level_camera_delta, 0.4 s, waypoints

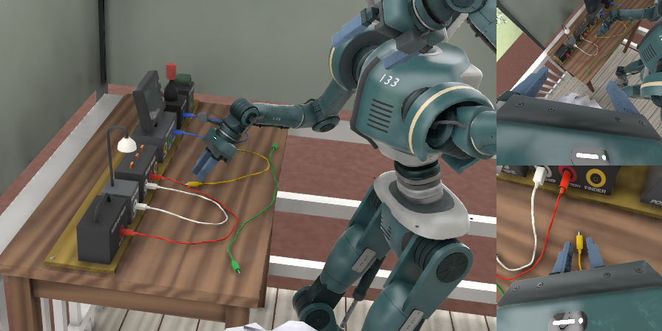R -73 889 1634, -54 81 -23, -38 1 92, 27. L 221 346 1099, -54 67 51, 84 39 37, 110. Base. Camera 1747, 3 46 89, 100 -7 0

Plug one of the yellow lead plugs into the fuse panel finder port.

R494524494500500500500 L500500500 B500500500
